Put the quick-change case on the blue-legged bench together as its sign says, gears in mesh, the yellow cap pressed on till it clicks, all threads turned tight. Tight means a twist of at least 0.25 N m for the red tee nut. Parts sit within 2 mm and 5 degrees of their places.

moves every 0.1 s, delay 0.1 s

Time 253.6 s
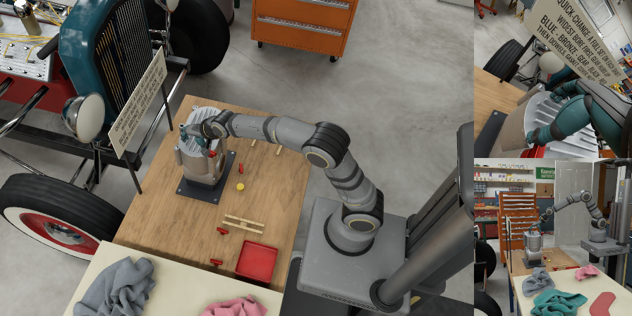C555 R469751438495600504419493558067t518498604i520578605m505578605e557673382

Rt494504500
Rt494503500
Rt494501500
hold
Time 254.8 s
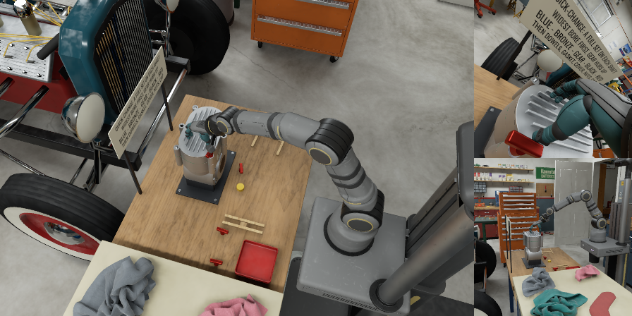C555 R473750442494600504419493558063t511503605i520578605m505578605e559672384

R514501487t500494499
R509501484t501494499
R503501482t503494499
R497501483
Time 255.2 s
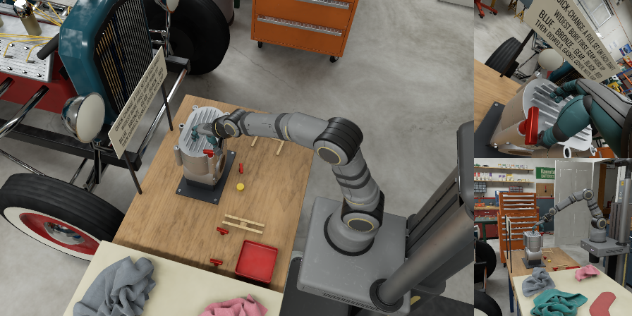C555 R478751438494600504419493558067t508499604i520578605m505578605e564670381

R492500485t505497500
R488500489
R485500494t506500501
R484500499t506502501
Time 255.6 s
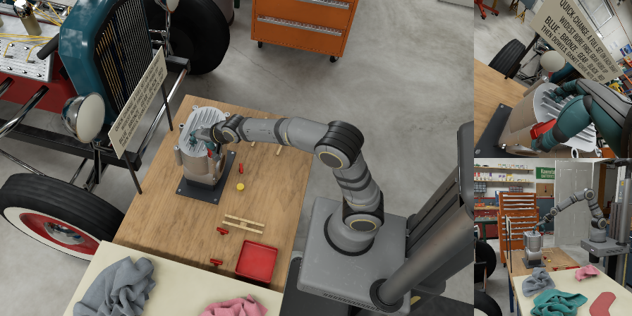C555 R475751434495600504419493558071t509495603i520578605m505578605e562670379

R486500504t506503501
R489500508t505505501
R493500510t503507501
R496501509t501508501
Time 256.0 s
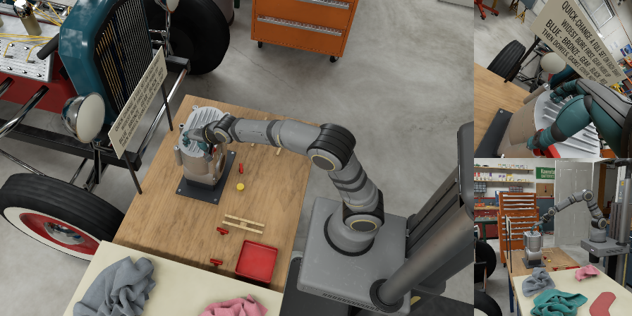C555 R470750434495600504419493558072t515493604i520578605m505578605e559672380

R499500509t499508501
R501500507t497508501
Rt496508501
Rt495509501
